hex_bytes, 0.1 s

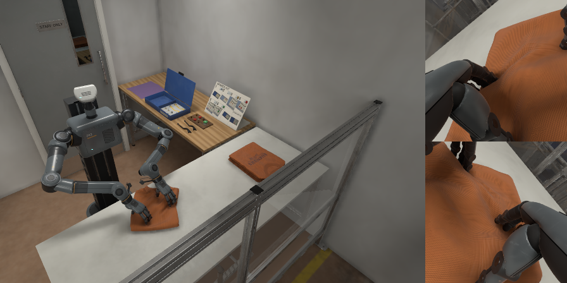R -395 1373 1068, 0 100 1, 94 0 -35, 96, tips 17 -10 123, 29 106 123, 6 104 125, -18 105 121. L -272 1370 1191, 0 100 1, -82 0 58, 96, tips 17 13 122, 29 -103 124, 6 -107 125, -18 -107 121. Base. Camera 2195, 1 60 80, 100 -2 0

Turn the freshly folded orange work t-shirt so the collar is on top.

7F27F17F38028007D200080080080080080080080080080080080080080983180B8048037D30008008008007FE822806800800800800800800800800800
